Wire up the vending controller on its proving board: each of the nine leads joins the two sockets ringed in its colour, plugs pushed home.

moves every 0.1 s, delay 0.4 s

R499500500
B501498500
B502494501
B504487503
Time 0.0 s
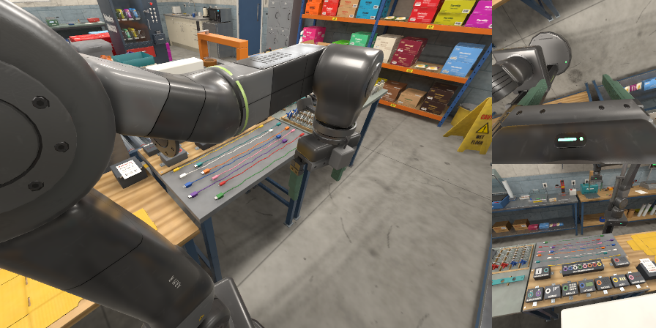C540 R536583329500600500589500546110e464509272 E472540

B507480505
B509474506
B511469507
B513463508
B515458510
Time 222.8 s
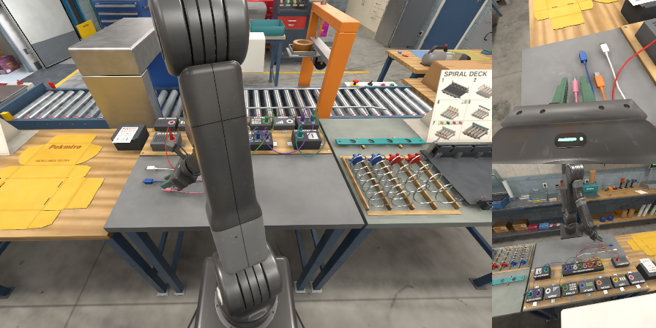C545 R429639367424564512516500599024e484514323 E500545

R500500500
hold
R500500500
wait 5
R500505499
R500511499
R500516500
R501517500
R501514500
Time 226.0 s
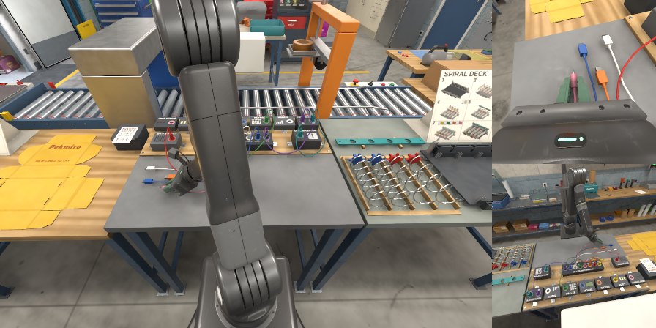C545 R428643367425565511515499599013e482516326 E500545

R487469517505494484500
R484472520505494484500
R482475523505494484500
R483479526505493484500
R484483529505493484500
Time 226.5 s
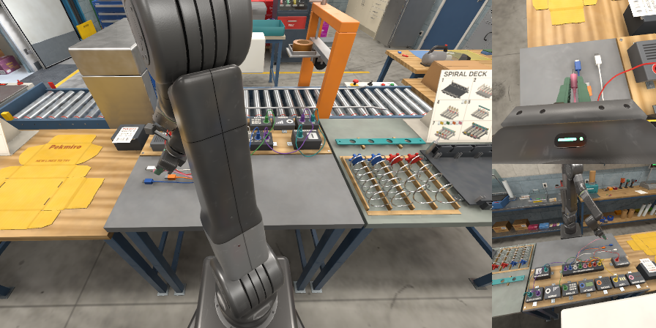C545 R423625374441580509503491600013e483510308 E500545

R487486533505494484500
R490489537505493484500
R493492539505493485500
R496495540505493485500
R498497540506493484500
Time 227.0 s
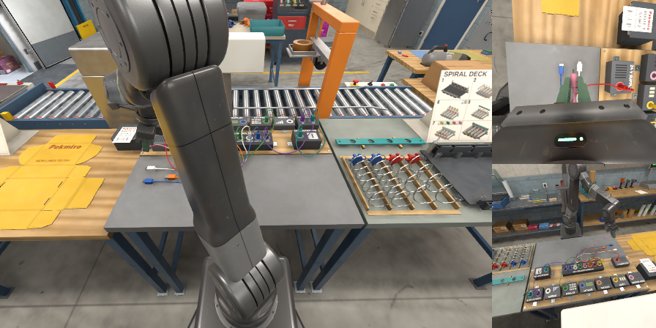C545 R414613388467594511486484598013e474513313 E500545

R500498541506493484500
R501499541505493484500
R502499541505493484500
R501499541505493484500
R501498541505493484500
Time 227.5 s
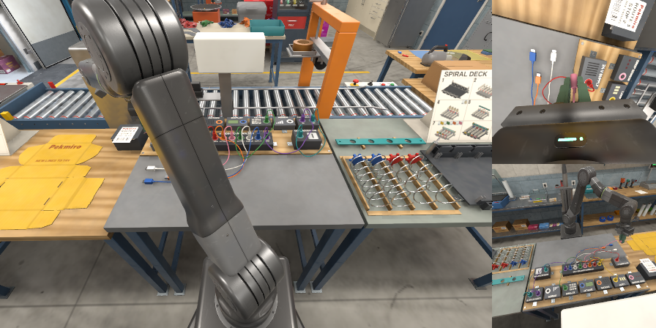C545 R411610410495598517468483593013e459523328 E500545

R501499541506493485500
R501499541506493485500
R501502541506493484500
R500507540505493484500
R500515536505494485500
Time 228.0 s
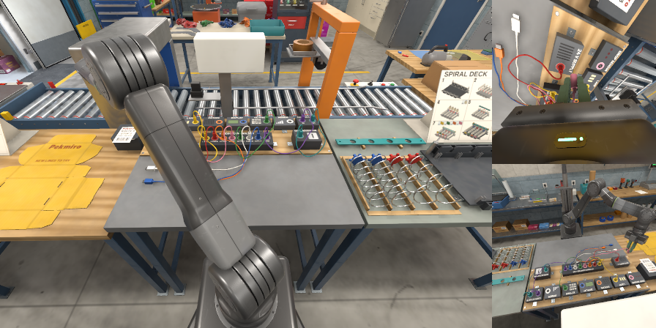C545 R411609433522594526451488586013e446540343 E500545

R501522530505494487500
R501528520504495490500
R501530512502497494500
R501527506501499497500
R501522502
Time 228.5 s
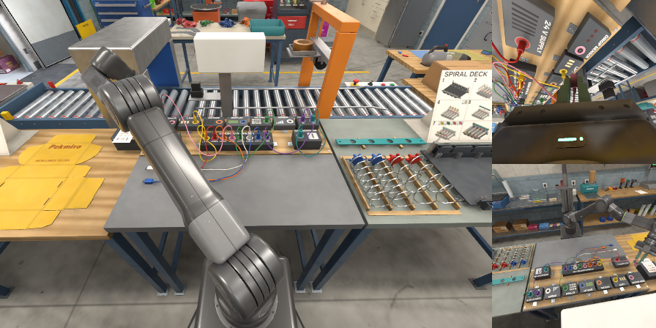C545 R411614455544581538438497579013e435564357 E500545

R501514499
R501508498
hold
R501500499
hold
